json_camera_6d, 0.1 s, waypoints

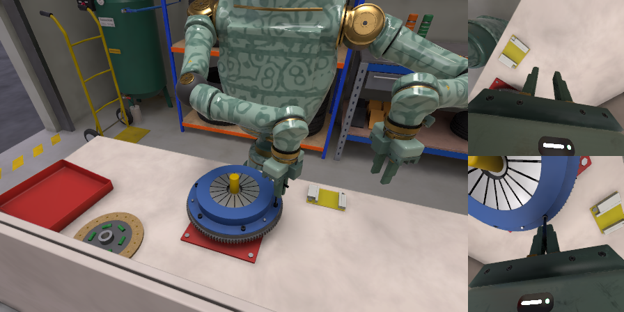R 125 97 716, 0 80 60, 71 -43 56, 6. L 367 45 652, 2 80 60, 17 59 -79, 30. Base. Camera 642, -1 -80 -60
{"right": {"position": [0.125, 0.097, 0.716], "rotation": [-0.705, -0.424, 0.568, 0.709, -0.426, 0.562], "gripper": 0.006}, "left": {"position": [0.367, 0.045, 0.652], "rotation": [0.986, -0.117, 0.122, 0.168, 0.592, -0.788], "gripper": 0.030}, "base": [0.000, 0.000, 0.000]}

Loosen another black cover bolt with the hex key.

{"right": {"position": [0.125, 0.097, 0.716], "rotation": [-0.772, -0.381, 0.508, 0.635, -0.471, 0.612], "gripper": 0.000}, "left": {"position": [0.367, 0.045, 0.652], "rotation": [0.986, -0.111, 0.126, 0.167, 0.591, -0.789], "gripper": 0.030}, "base": [0.000, 0.000, -0.001]}
